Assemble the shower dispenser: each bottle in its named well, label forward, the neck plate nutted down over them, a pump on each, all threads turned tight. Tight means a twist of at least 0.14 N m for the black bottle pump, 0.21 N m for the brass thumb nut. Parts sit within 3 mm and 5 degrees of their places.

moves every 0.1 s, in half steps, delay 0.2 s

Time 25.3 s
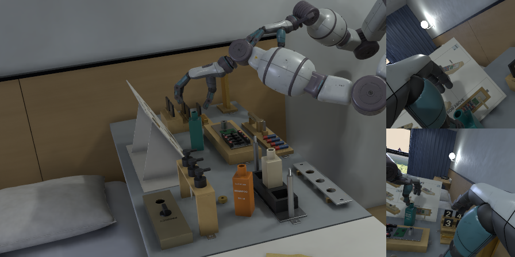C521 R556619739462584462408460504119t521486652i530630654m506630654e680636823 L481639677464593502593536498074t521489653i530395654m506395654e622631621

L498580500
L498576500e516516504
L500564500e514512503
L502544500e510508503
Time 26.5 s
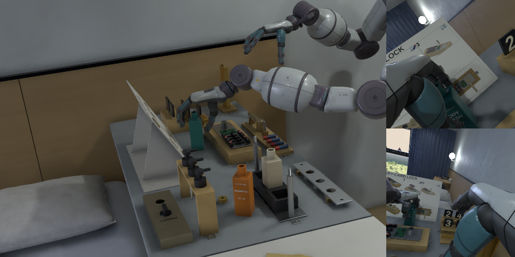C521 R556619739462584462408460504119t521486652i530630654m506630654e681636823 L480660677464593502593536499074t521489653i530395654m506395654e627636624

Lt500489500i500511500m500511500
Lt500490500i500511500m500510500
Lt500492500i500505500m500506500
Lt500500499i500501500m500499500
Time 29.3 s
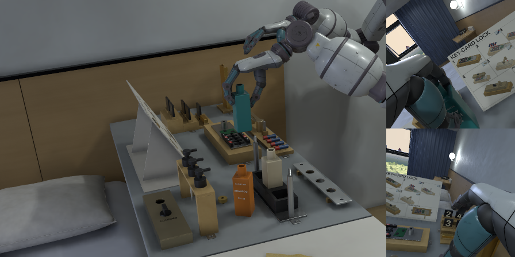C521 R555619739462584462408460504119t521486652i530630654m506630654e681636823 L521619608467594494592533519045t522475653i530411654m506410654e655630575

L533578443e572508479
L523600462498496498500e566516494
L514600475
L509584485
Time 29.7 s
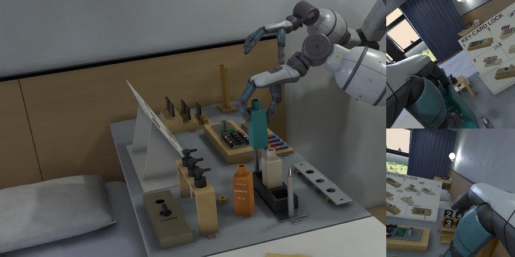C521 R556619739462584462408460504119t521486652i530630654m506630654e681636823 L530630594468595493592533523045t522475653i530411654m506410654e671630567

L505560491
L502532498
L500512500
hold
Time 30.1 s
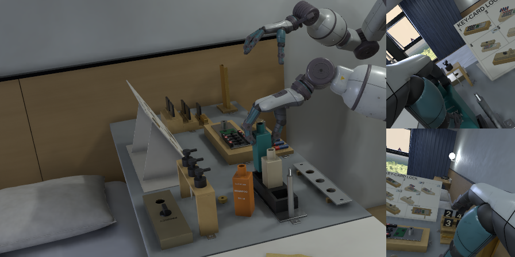C521 R555619739462584462408460504119t521486652i530630654m506630654e681636823 L531645590468595492591533524045t522475653i530411654m506410654e679634569

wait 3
L502502500500498500500
L502504502
L504508502500498502500
L502510502
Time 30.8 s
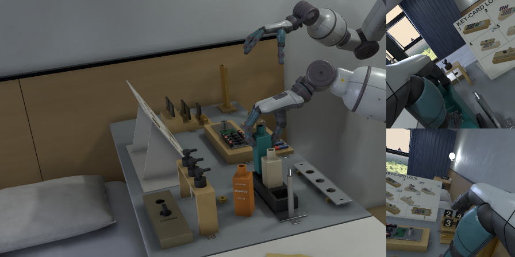C521 R555619739462584462408460504119t521486652i530630654m506630654e681636823 L531646590468595492591533524045t522475653i530411654m506410654e680634569

L502512500
L500510500
L500512500
L498512502
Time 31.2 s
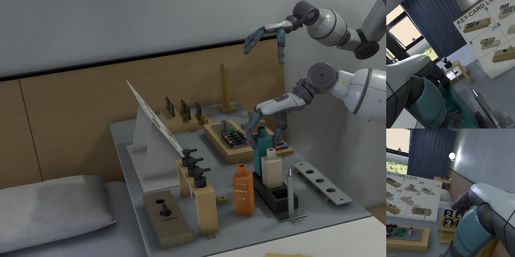C521 R556619739462584462408460504119t521486652i530630654m506630654e681636823 L532648591468594492591533525045t522475653i530411654m506410654e681635570

L500512500
L500510500
L500512500
L500512500
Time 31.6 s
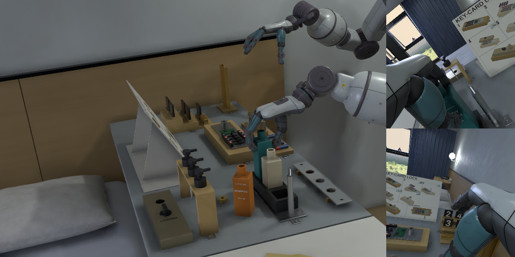C521 R555619739462584462408460504119t521486652i530630654m506630654e681636823 L531650591468594492591533525045t521475653i530411654m506410654e682636571

L500512500
L500510500
L500510500
L500512500
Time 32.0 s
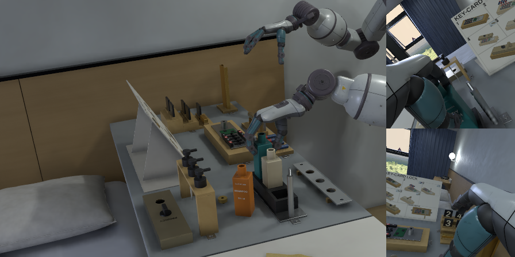C521 R555619739462584462408460504119t521486652i530630654m506630654e681636823 L532653591468594492591533525045t522475653i530411654m506410654e682637572

L502512500
L502512500
L500510500
L500512500
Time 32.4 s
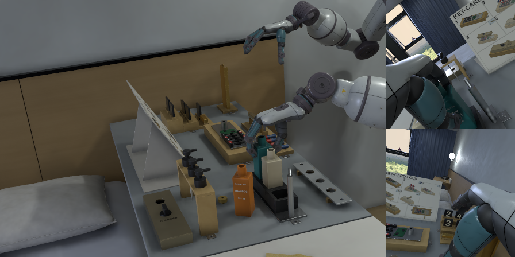C521 R555619739462584462408460504119t521486652i530630654m506630654e681636823 L532655591468594492591533525045t522475653i530411654m506410654e683638573

L500512500
L500512500
L500510500
L500510500
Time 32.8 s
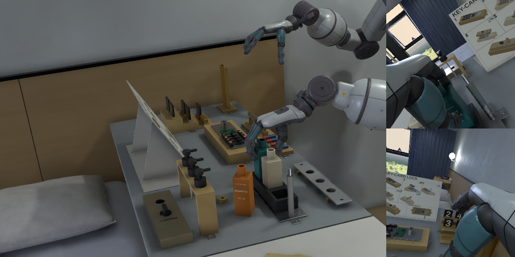C521 R555619739462584462408460504119t521486652i530630654m506630654e681636823 L532658591468594492591533525045t521475653i530411654m506410654e683638573

L500508500
hold
hold
L500500500
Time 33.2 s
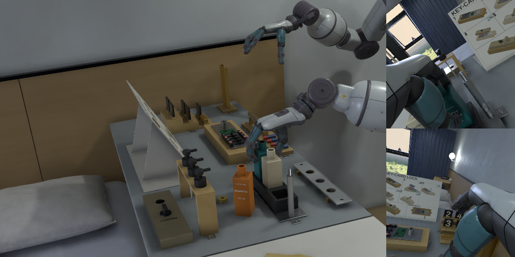C521 R556619739462584462408460504119t521486652i530630654m506630654e681636823 L532659591467594492591534525045t521475653i530411654m506410654e684639574

hold
hold
hold
hold
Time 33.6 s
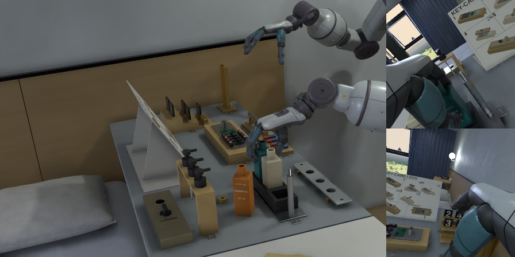C521 R555619739462584462408460504119t521486652i530630654m506630654e681636823 L532659591468594492591533525045t521475653i530411654m506410654e684639574

hold
Lt501490499i499506499m500503499
Lt500498500i500502500m500501500
L500502500500502500500t500501500i500499500m500499500
hold
L500502498i500499500m500499500
L500498500t500501500i500499500m500499500
L500486500500498500500t500504500i500497500m500496500
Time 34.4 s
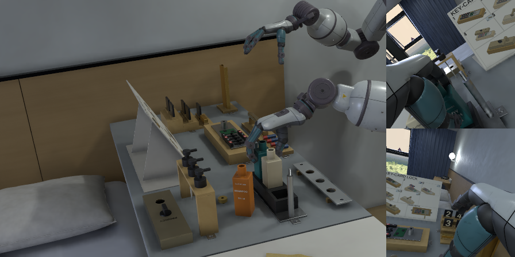C521 R556619739462584462408460504119t521486652i530630654m506630654e681636823 L532659591468594492591533524048t521477653i530409654m505408654e684638573

L498468500t500508500i500492500m500493500
L496440496500504500500i500492500m500493500
L493420489500510498500t500496500i500503500m500503500
L487414473501524492500i500505500m500505500
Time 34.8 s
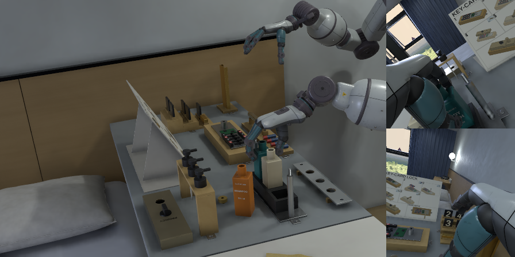C521 R555619739462584462408460504119t521486652i530630654m506630654e681636823 L532656591468594492591533525056t521481653i530405654m505404654e683638573

L478422460503540488500i500505500
L471442444500552484500t500499500i500501500m501500500e462402417
L466464439500560484500t500501500m501500500e454412438
L464486437500564482500t500498500i500502500m500502500e444418455
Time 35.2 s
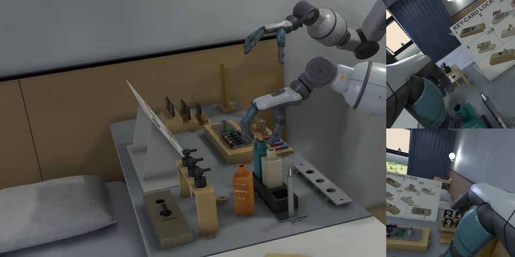C521 R556619739462584462408460504119t521486652i530630654m506630654e681636823 L529641587471596496595529510051t521477653i530406654m505406654e678625560

L461496431498566482500t500495500i500504500e427424471
L459506431496566482500t501488498i500508499m500504499e408448501
L459518431495568484500t500499500i500500501m500501500e387482537
L460518437493566487500i500497500e373490558
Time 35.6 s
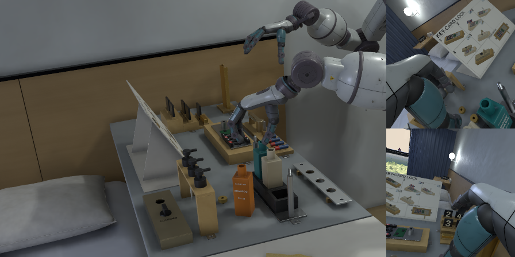C521 R555618739462584462408460504119t521486652i530630654m506630654e681636823 L523636574483599504594517469047t521476653i530409654m506408654e666608550

L465518445491562487500t499505501i500497500e373472558
L470514455489554489500e384456551
L481510464491540491500e411456538
L488508477493526495500t500501500
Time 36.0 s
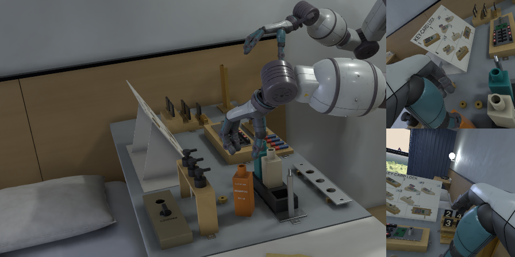C521 R555619738462584462408460504119t521486652i530630654m506630654e680636823 L516640561495600504571507430045t521474653i530409654m506409654e643604559

L495504488494512497500
hold
hold
hold
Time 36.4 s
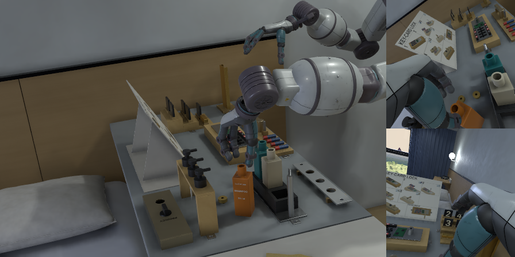C521 R555619739462584462408460504119t521486652i530630654m506630654e681636823 L513641556499600501555501416046t521475653i530409654m506409654e629597565

L500508498
L500516496
L502528496500498500500
L502530498
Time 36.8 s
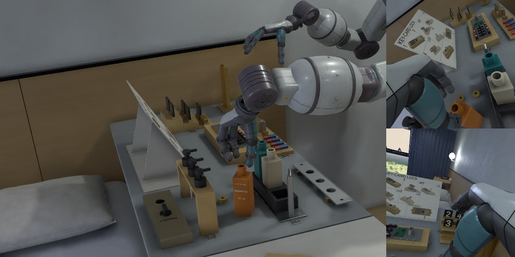C521 R556619739462584462408460504119t521486652i530630654m506630654e681636823 L513642556500600500555500416046t521475653i530409654m506409654e629597565

L502530498
L500522498
L500514500
hold
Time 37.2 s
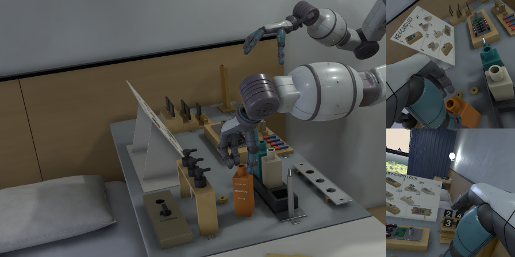C521 R556619739462584462408460504119t521486652i530630654m506630654e681636823 L513647555500600500556500417046t521475653i530409654m506409654e630598565

hold
hold
hold
Lt500497500i500503500m500503500
Lt500493500i500506500m500506500
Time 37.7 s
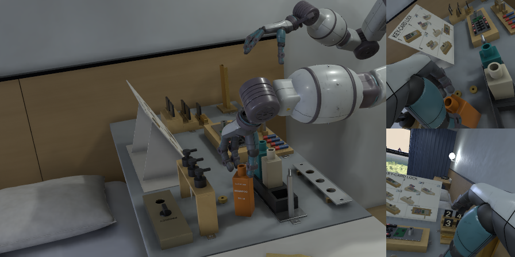C521 R556619739462584462408460504119t521486652i530630654m506630654e681636823 L513649555500600500556500417046t521475653i530409654m506409654e630599566

Lt500490500i500509500m500509500
Lt500489500i500510500m500510500
Lt500490500i500510500m500511500
Lt500498500i500502500m500501500
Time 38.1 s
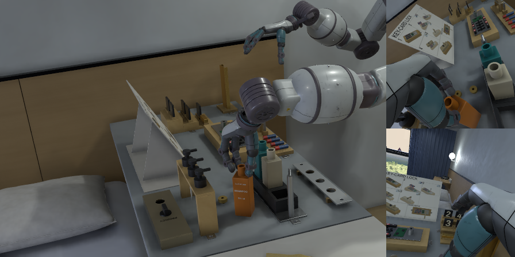C521 R555619739462584462408460504119t521486652i530630654m506630654e681636823 L513649555500600500556500417030t521467653i530417654m506417654e630599566

Lt500502500i500501500m499500500
Lm500503500
Lt501496499i500503499m500502499
Lt501491498i500506498m500503499
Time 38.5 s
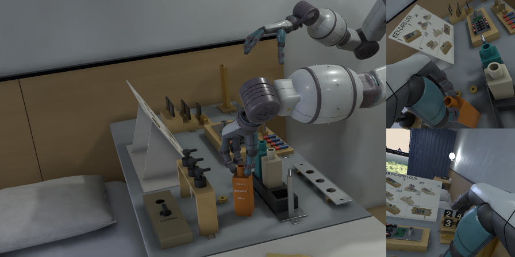C521 R556619739462584462408460504119t521486652i530630654m506630654e681636823 L513649555500600500556500417021t521463653i530422655m505421654e630599566

Lt500501500i500499500m500501500
Lt500498499i500502499
Lt501492498i500506498m500502499
Lt501489497i500507498m500503499
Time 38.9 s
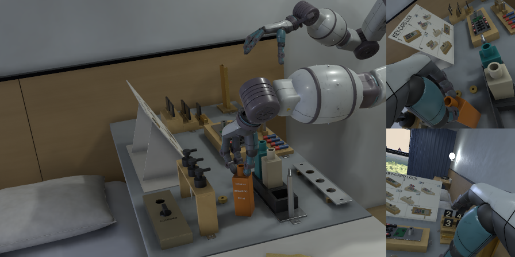C521 R555619739462584462408460504119t521486652i530630654m506630654e681636823 L513649555500600500556500417018t521462653i530423654m506424654e630599566

L500496500t501492498i500505499m500502499
L500492500t501492498i499506499m501502499
L502480500500492500500
L508468499500482500500m500503499
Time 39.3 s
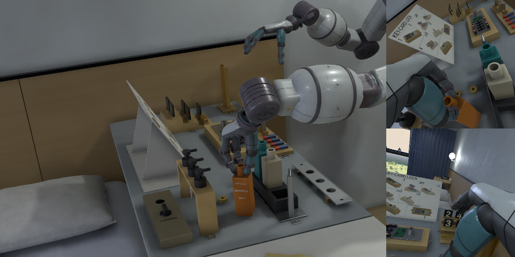C521 R555619739462584462408460504119t521486652i530630654m506630654e681636823 L513649555500600500556500417016t522460652i530424654m505425654e630599566

L516454500500468500500t501491498
L522444500500452500500i500507498
L526440502500438500500t501489497i500508497m501503499
L530442501500430502500t501487496i500509497m501504498
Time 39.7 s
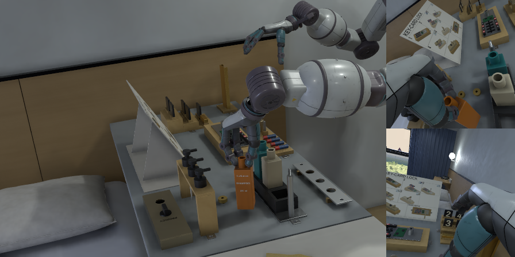C521 R555619739462584462408460504119t521486652i530630654m506630654e681636823 L515642555500600499568499427015t522460652i530424654m505425654e635600562

L530444503500426502500
L530446503502424502500
L530444503502424502500
L530446503500426500500
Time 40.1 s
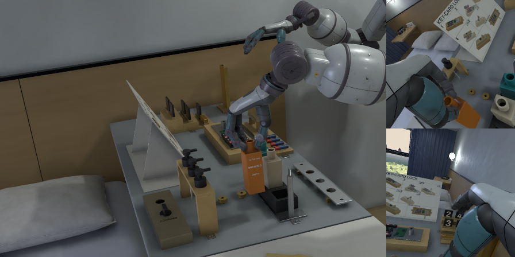C521 R556619739462584462408460504119t521486652i530630654m506630654e681636823 L521630556500600499595500468015t521460652i530425654m506425654e652603553

L530450503500426500500
L528456503500424500500
L528468503500424500500
L530480503500424500500
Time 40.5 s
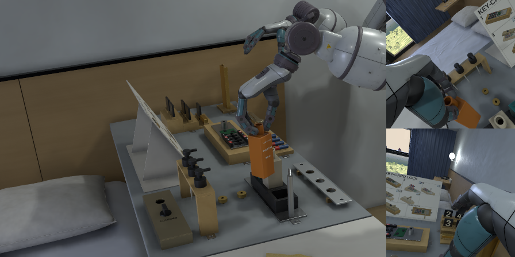C521 R556619739462584462408460504119t521486652i530630654m506630654e681636823 L527619556499600500598501520015t521460652i530425654m506425654e661603549

L530494501500426498500
L528506501500428498500
L526526504500432498500
L524550504500438498500
